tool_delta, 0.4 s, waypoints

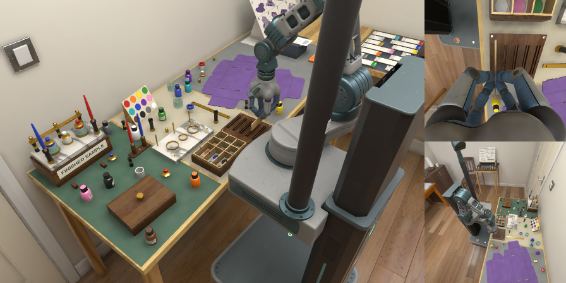R 164 743 980, 0 100 0, -14 0 99, 2, tips 0 -11 156, 11 0 156, 0 11 156, -11 0 156. Base. Camera 1595, -2 67 74, 100 3 0

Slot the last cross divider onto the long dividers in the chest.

R538480464498500469498t500521487i468500476m500470477r531500477 B500500500
